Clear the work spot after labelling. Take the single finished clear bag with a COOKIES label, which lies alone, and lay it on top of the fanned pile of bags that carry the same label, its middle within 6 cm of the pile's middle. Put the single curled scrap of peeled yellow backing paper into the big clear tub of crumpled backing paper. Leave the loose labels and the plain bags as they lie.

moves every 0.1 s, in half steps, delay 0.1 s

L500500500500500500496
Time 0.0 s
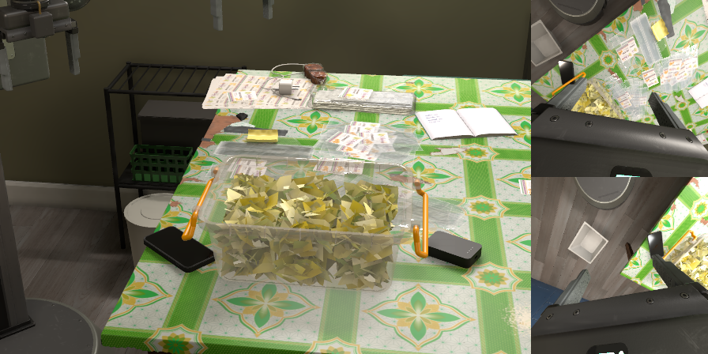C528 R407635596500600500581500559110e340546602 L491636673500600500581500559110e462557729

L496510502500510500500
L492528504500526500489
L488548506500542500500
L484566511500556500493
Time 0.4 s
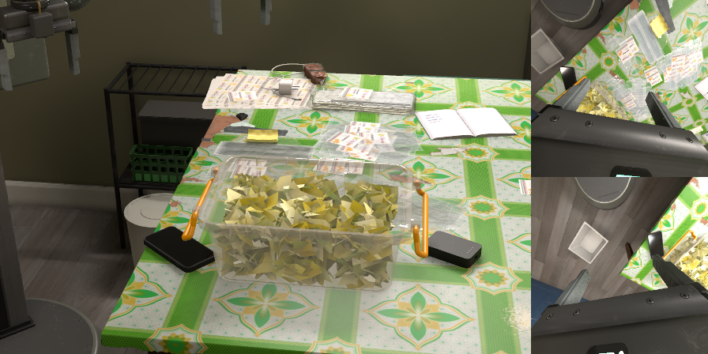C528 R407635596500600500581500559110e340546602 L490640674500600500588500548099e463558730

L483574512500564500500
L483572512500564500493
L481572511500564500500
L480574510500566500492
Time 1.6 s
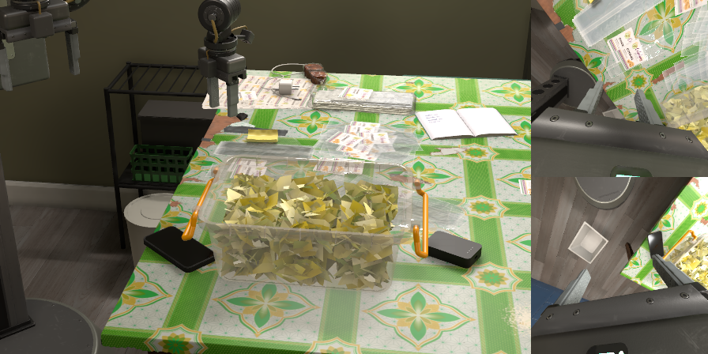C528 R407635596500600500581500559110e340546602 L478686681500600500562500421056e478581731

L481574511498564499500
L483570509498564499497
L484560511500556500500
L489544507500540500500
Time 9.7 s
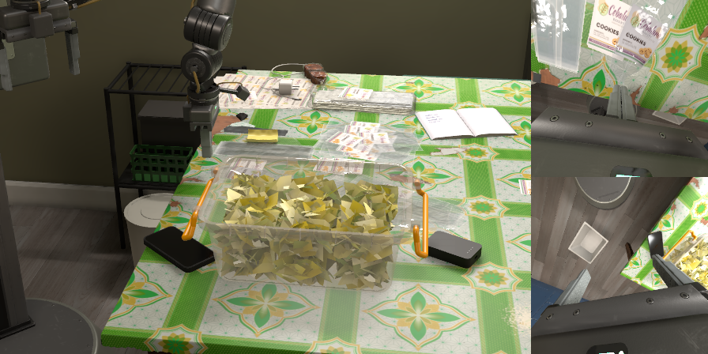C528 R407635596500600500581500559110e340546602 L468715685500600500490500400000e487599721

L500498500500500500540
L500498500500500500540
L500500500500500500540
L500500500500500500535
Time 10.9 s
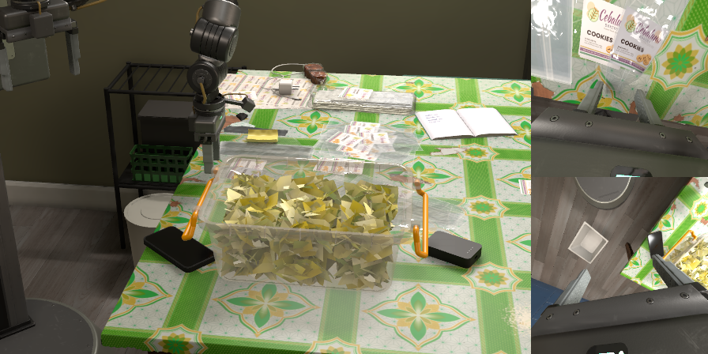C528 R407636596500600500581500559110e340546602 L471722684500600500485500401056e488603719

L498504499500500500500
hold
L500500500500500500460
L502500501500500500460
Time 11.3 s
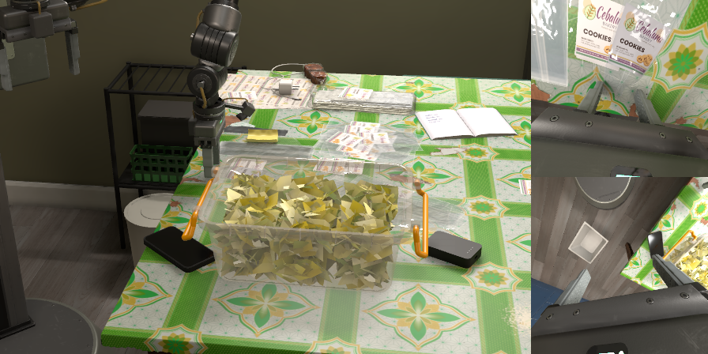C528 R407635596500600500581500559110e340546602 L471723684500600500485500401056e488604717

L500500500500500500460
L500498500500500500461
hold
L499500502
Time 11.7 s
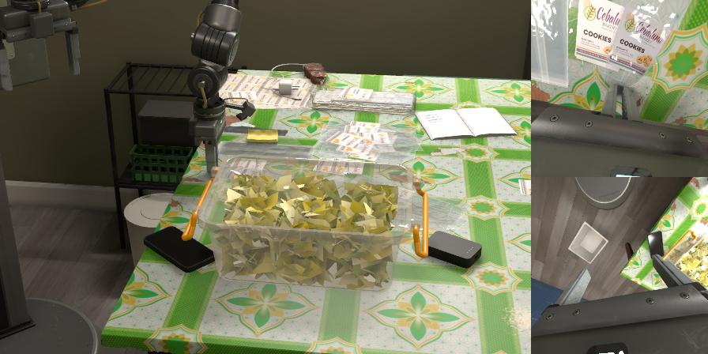C528 R407635596500600500581500559110e340546602 L471723684500600500485500401010e488604717

L499496502
L500478500
L498462499
L498458499
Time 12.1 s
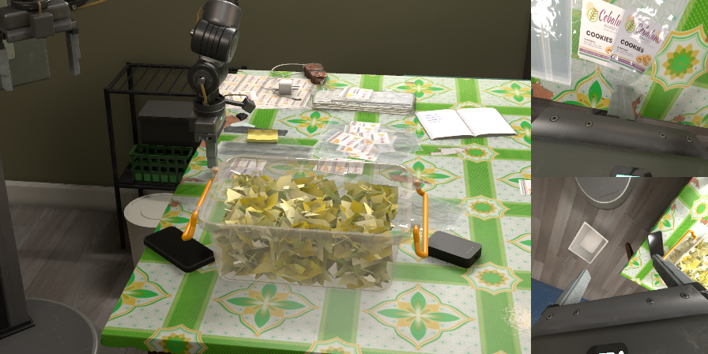C528 R407636596500600500581500559110e340546602 L471721684500600500485500401000e488603719

L500464500
L500480500
L500494500
hold
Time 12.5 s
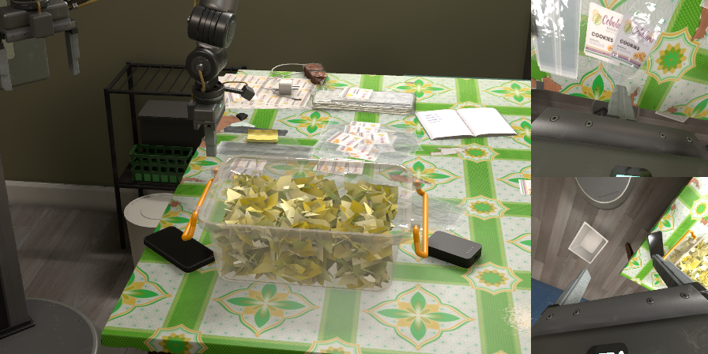C528 R407635596500600500581500559110e340546602 L471714684500600500485500401000e486598722

hold
L508494496500482500510
L518490493500460500509e498498509
L529486489500440500500
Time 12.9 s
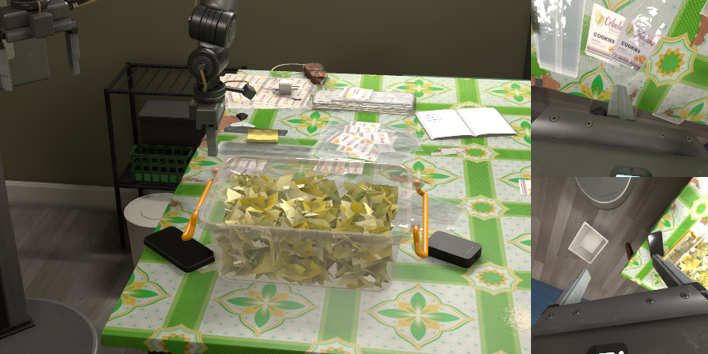C528 R407635596500600500581500559110e340546602 L472714683500600500490500401000e486598722

L536484490500428500504
L539482489500424500500
L538482487500422500508
L538480487500420500500
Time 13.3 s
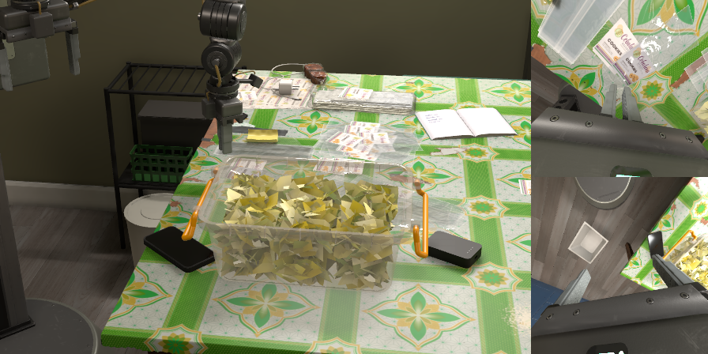C528 R407635596500600500581500559110e340546602 L480710681500600500546500411016e486596724

L537480488500422500505
L538482487500420500500
L538482487500422500505
L539482489500422500500
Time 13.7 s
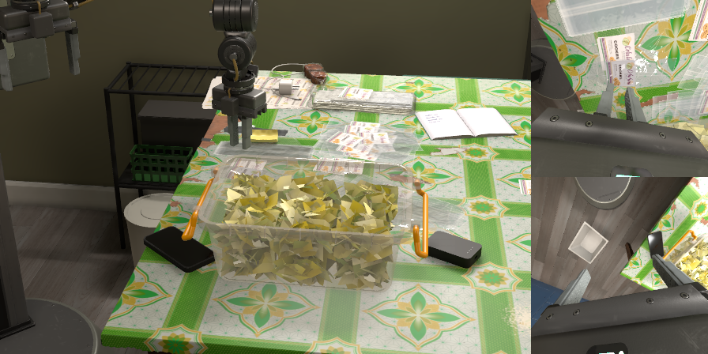C528 R407635596500600500581500559110e340546602 L488706678500600500588500452026e485595724

L537482488500422500504
L537482488501422498500
L538482487501420498505
L538480487500422500500
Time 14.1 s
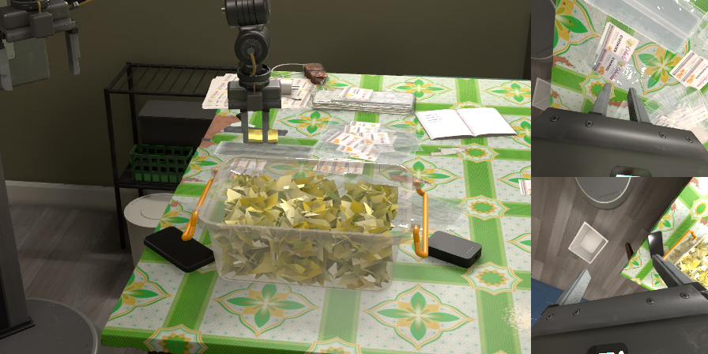C528 R407635596500600500581500559110e340546602 L495702676500600500600500502030e485594723

L540480488500422500505
L538482487500422500500
L537482488500422500504
L537482488500422500500
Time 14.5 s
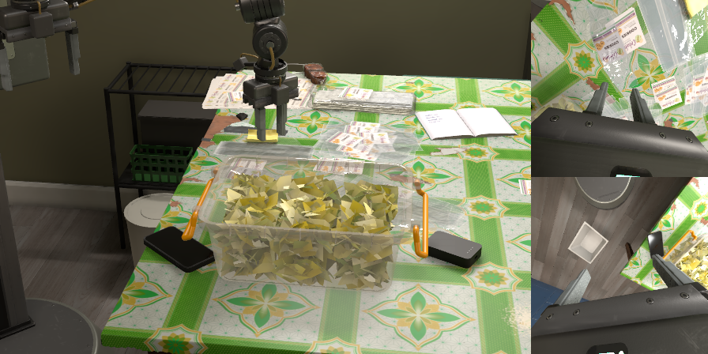C528 R407635596500600500581500559110e340546602 L505698673500600500577500563044e485593720

L534482489500426500500
L527486491500442500500
L521490493501460498500
L511494496501480498500
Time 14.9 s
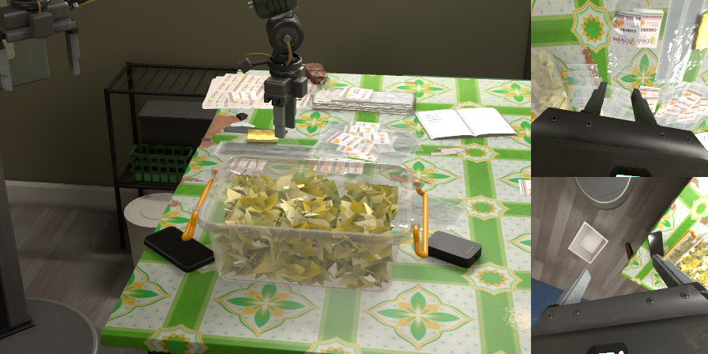C528 R407635596500600500581500559110e340546602 L511695670499600500542500591044e486594718

L503498500500492500503
hold
hold
hold
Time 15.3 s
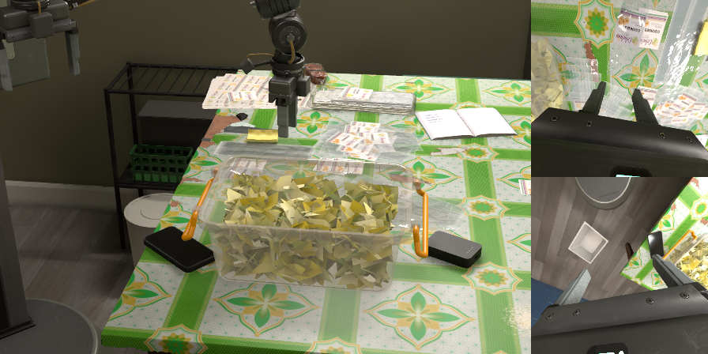C528 R407635596500600500581500559110e340546602 L513694670500600500533500595047e486594717

hold
Le501506506
R500510500e500510500 L500508500e501516506
R499526502e500526500 L500526500e500528503
R500542500e500540500 L500542500e500540500
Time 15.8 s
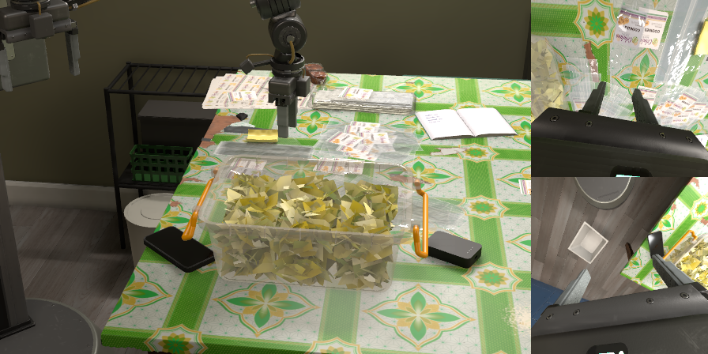C528 R407636596500600500581500559110e340546602 L513695670500600500533500594047e486595717

R501548498e501546498 L500550497e501546498
R500550500e502546497 L500550497e501546498
R499544502e500542500 L500542500e500542500
R497530500e496538505 L499530502e498536506
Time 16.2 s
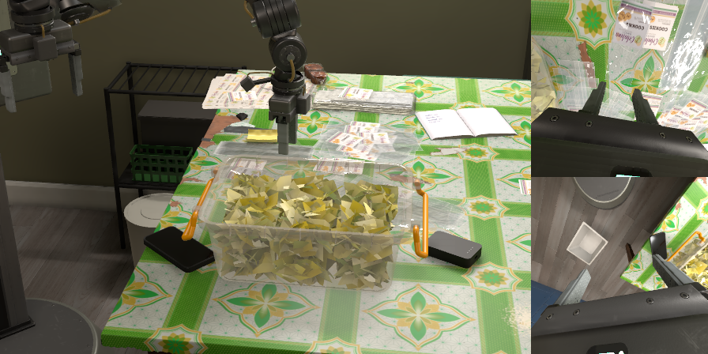C528 R407646596500600500581500559110e341556602 L513705670500600500533500594047e486605717

R498512499
hold
hold
L500502500
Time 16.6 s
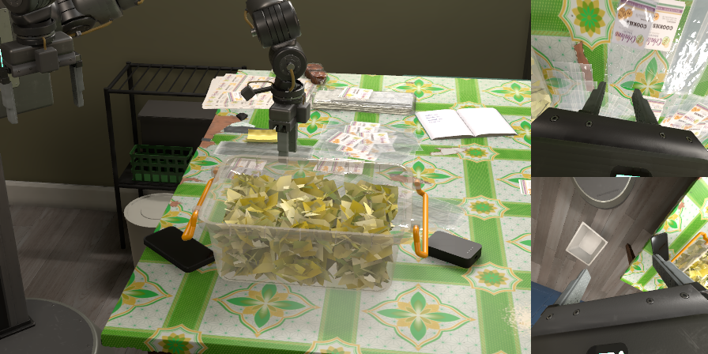C528 R407650596500600500581500559110e340560602 L513709670500600500533500594047e486609717

hold
L501504498
L504516498
L511532496
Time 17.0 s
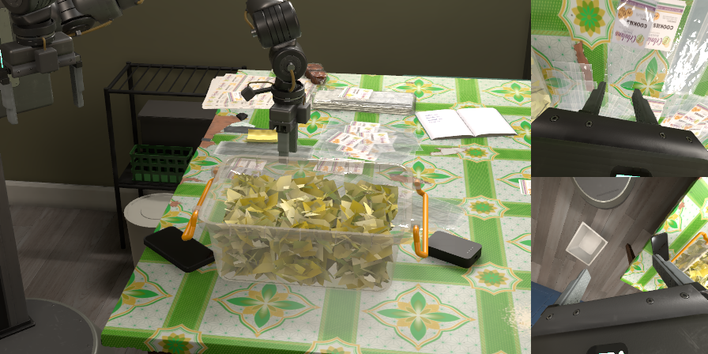C528 R407650596500600500581500559110e340560602 L513709670500600500533500594047e486609717

R500500500 L516548495498502499500
L516554495
L510548497
L503534500
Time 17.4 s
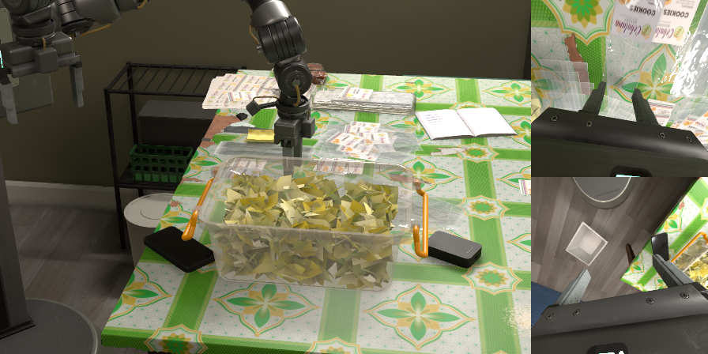C528 R407650596500600500581500559110e340560602 L515717669500600500534500594047e488614713

L500520500
L498512499
L500510500
L500510500
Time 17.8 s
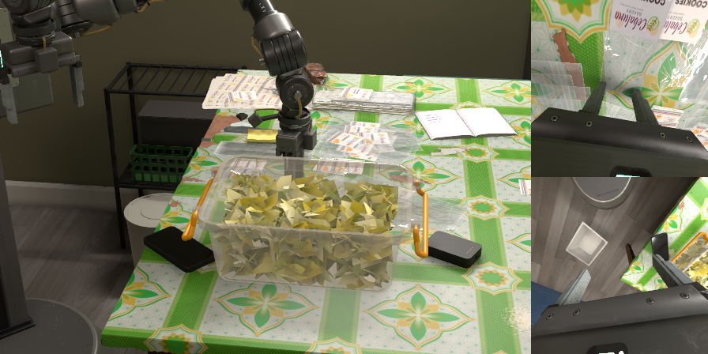C528 R407650596500600500581500559110e340560602 L516724669500600500534500594047e488617711

L500508500501500498497
hold
L499508502500500500490
L500508503500500500490
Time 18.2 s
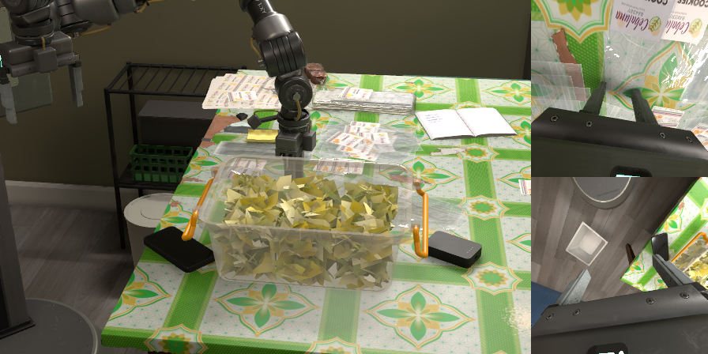C528 R407650596500600500581500559110e340560602 L516724669501600500534500594044e489618711

L500508503500500500490
L500508503502500501490
L500508503502500501490
L499508502500500500490
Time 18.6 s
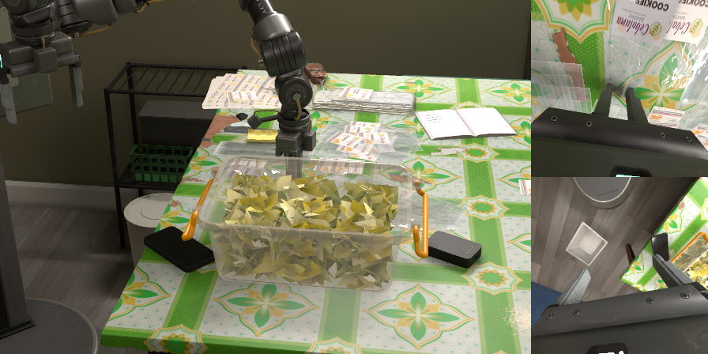C528 R407650596500600500581500559110e340560602 L516724669501600500534500594024e489618711

L500508503500500500491
L500508503500500500493
hold
L500508503500500500495
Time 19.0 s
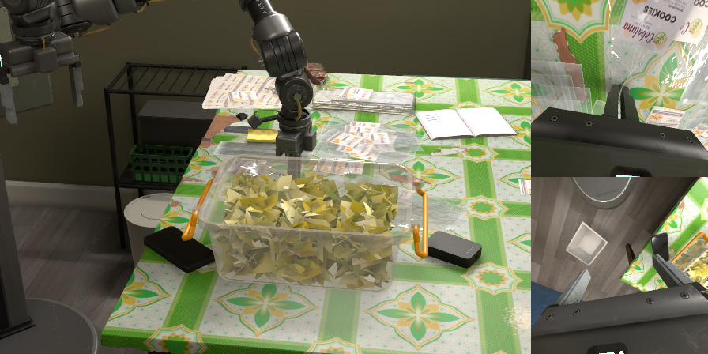C528 R407650596500600500581500559110e340560602 L516724669500600500534500594006e489618711

hold
hold
L499496502
L499476502
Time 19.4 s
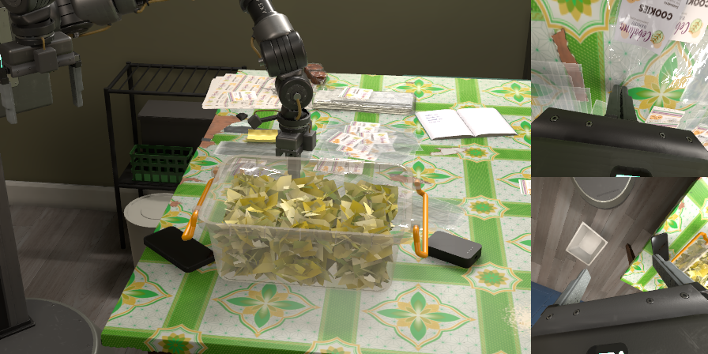C528 R407650596500600500581500559110e340560602 L516724669501600499534500594001e489618711

L500458500
L500452500
L499464502
L500484500
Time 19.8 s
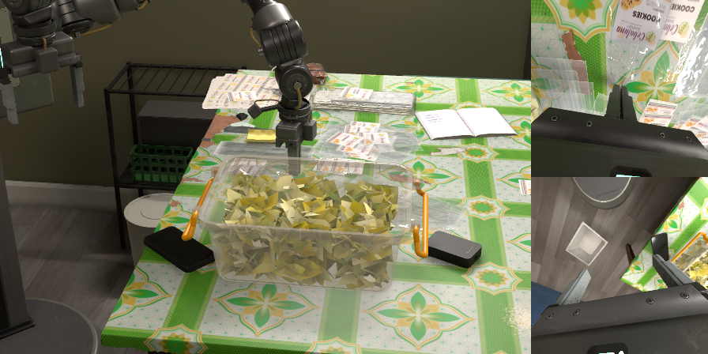C528 R407650596500600500581500559110e340560602 L516719669501600499534500594001e487614714

L500498500
hold
hold
hold
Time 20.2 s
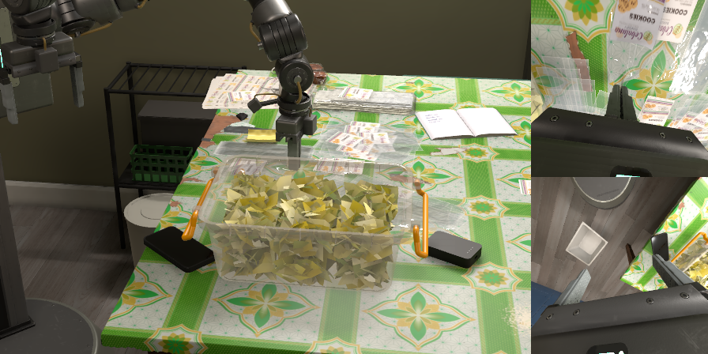C528 R407650596500600500581500559110e340560602 L516715669500600500534500594001e487613714

hold
L500476500
L503448502500502500500
L511422511501514498500
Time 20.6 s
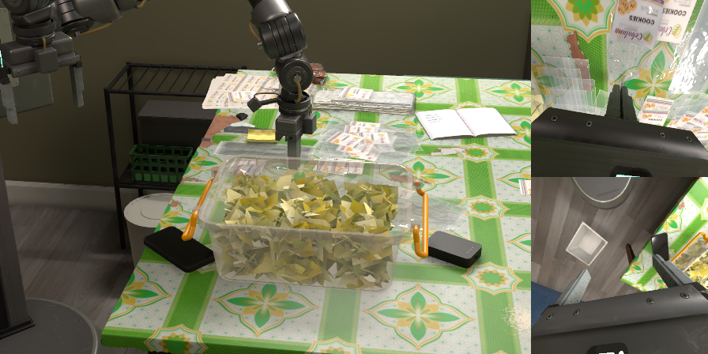C528 R407651596500600500581500559110e340560602 L516713669500600499534500594001e487612714

L520410523502526497500
L533410536501540496500
L543420546502554494500
L549436551505560494500
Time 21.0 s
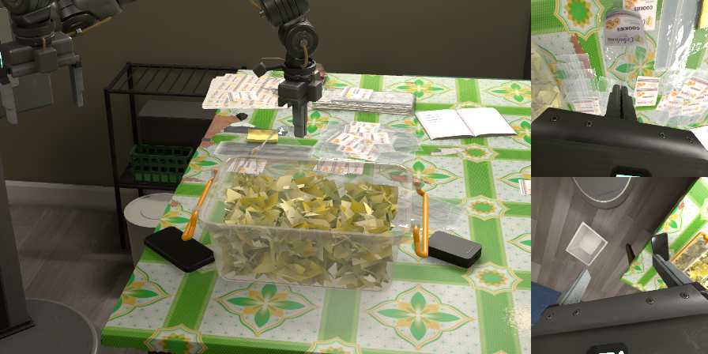C528 R407650596500600500581500559110e340560602 L521695674503600499551499586001e483602719

L549448551505562494500
L549462548505564494500
L547472547508564493500
L546482548508564493500
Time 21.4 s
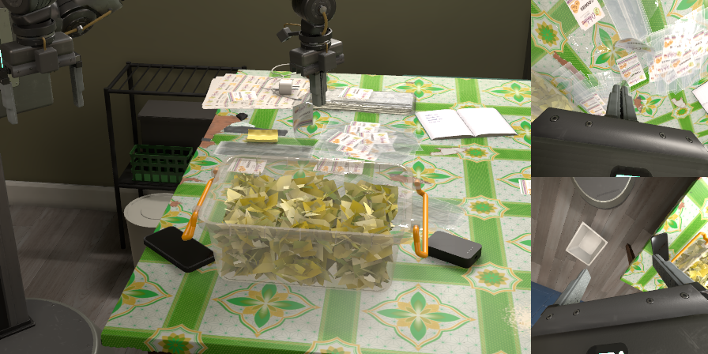C528 R407650596500600500581500559110e340560602 L531684684507600500583495555001e480596723

L545488547506562495500
L543492546506562495500
L544496544508564493500
L543500543509564495500
